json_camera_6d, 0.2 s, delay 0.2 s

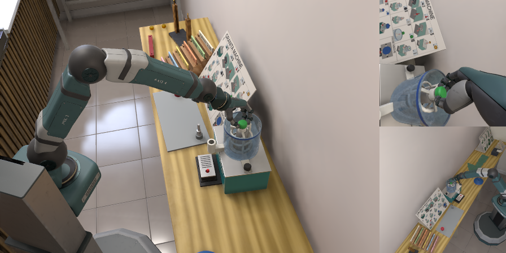R 179 -8 1196, 26 80 54, 78 -50 38, 24, tips 17 39 121, 26 78 126, 5 78 127. Base. Camera 1954, -6 -67 -74
{"arm": {"position": [0.179, -0.008, 1.196], "rotation": [-0.573, -0.320, 0.755, 0.778, -0.502, 0.377], "gripper": 0.024, "thumb": [0.017, 0.039, 0.121], "index": [0.026, 0.078, 0.126], "middle": [0.005, 0.078, 0.127]}, "base": [0.000, 0.000, 0.000]}

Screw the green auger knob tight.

{"arm": {"position": [0.161, 0.008, 1.184], "rotation": [-0.563, -0.334, 0.756, 0.792, -0.481, 0.377], "gripper": 0.009, "thumb": [0.018, 0.051, 0.116], "index": [0.022, 0.056, 0.122], "middle": [0.006, 0.055, 0.120]}, "base": [0.000, 0.000, 0.000]}
